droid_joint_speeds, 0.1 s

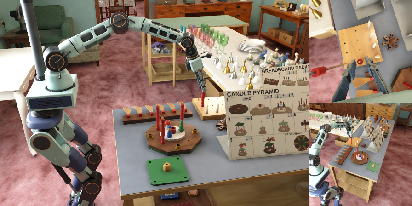R joints -13 62 -35 54 39 52 -20, 785 -23 156, 34 0 -94, 0 -100 0, 34. Torso joints 358. Base. Camera 290 -1414 794, 14 88 -45, 99 -17 -2

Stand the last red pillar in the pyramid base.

[0.00, 0.00, 0.00, 0.00, 0.00, 0.00, 0.00, 0.75, 0.000, 0.000, 0.000, 0.00]
